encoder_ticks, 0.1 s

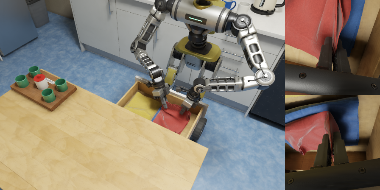R joints 28 20 -54 98 -137 69 139, 405 17 732, 16 49 -86, -98 -1 -19, 6. L joints 56 44 -88 109 54 -62 -21, 397 116 734, 17 -22 -96, -98 -1 -17, 4. Torso joints 380. Base. Camera 1186 333 1691, -59 -36 -72, -53 85 1
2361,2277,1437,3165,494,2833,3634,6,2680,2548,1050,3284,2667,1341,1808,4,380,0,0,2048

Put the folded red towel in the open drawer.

2359,2280,1437,3174,493,2837,3638,33,2680,2552,1050,3292,2666,1338,1811,33,380,0,0,2048
